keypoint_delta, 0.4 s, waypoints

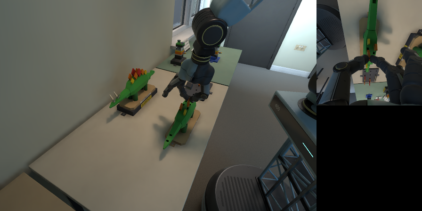R 136 382 551, -2 98 20, -89 -11 44, 0, tips 0 -12 174, 30 95 176, 0 9 177, -30 97 176. Base. Camera 569, 2 61 79, 100 -2 0

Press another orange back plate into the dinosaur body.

R500506500500499499500499499t500535478i500500500m500447456r500498501
